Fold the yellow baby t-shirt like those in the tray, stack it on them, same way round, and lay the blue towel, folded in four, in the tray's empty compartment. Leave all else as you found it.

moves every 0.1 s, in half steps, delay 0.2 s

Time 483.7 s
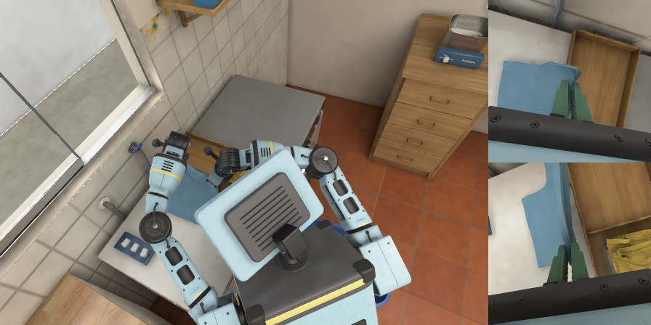C554 R448745411455587521550505586008e549710398 L408746435468591528547489588006e414710345

R475460519511498511500 L472460517517496501500
R477460520510498510500 L475460516517496501500
R478460519509498512500 L478460516517496501500
R479460517509498512500 L477460513516494502500
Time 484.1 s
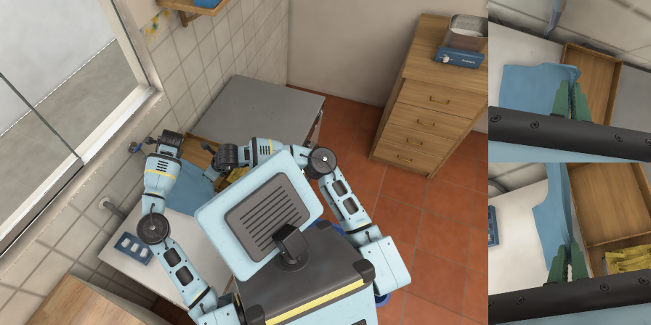C554 R444738415449582526549503587008e547709397 L402738439468587537545479587006e413709344

R482458517510496510500 L480460513516496502500
R486458515510498510500 L483458512514496501500
R487458513510498510500 L483456512514496501500
R486454512508498509500 L487454513514496501500
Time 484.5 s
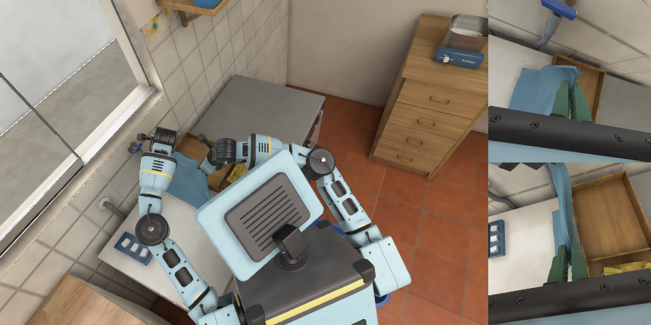C554 R439729419442576530547501588008e545707395 L398729442466582546542469585006e413707343

R487450513508498509500 L486454509513494503500e513480500
R489450511508498509500e497482488 L487452510513494503500
R491450511508498509500e499482489 L488450509512496501500
R493454510508498509500e499486492 L491454508512496501490
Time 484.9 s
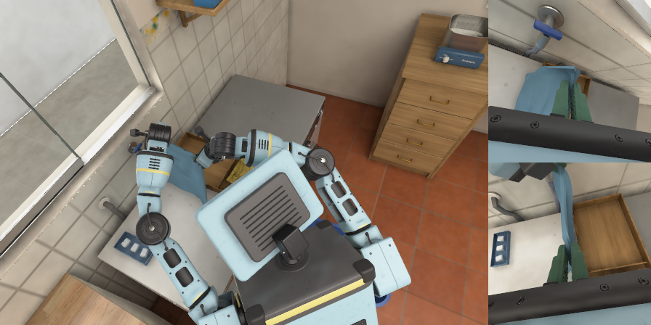C554 R436719422437570534546498589008e544704393 L395720444463577553539461583006e415704343

R494460511507498508500e498490493 L493460510512496501500
R497466510508498506500 L494468511510496500500
R500476510506498505500 L499476512510498500500
R505484514505498504500 L502484514510498500500
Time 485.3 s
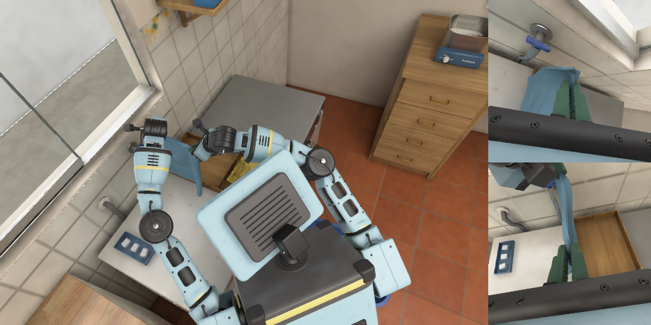C554 R435708425432563537545496589008e543701391 L393709446461571559537454581005e419700344

R507486518505500504500 L505488516508498499500
R509490522508500503500 L509490522507500498500
R512492524508500503500 L511490526508500499500
R514494528506500502500 L513494530508500499500
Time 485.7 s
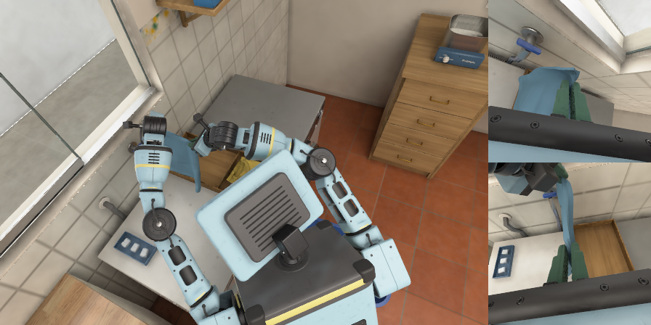C554 R435705427430560539544494590008e544701391 L393705449461568562535449579005e421700345

R512496527504500501500 L511496528507498498500
R508498516 L507498518
hold
L497500500502500501500
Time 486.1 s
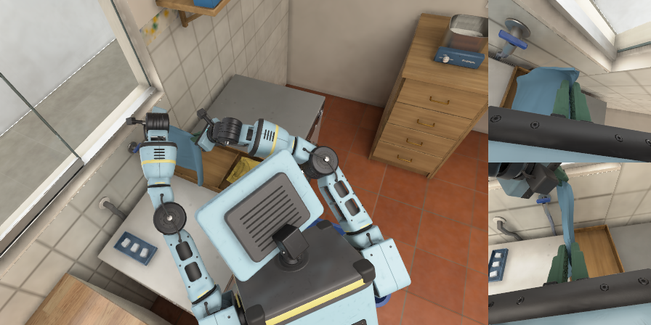C554 R438704434429557542544490589008e546701393 L396704455462566565534444576005e430701351

hold
hold
hold
hold
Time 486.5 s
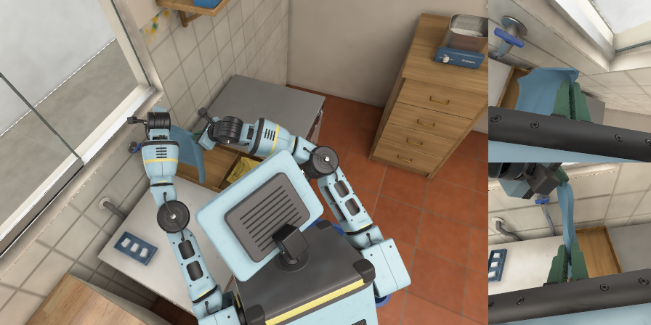C554 R438704434429557542544490589008e546701393 L396704455462565565534444576005e430701351

hold
hold
hold
hold
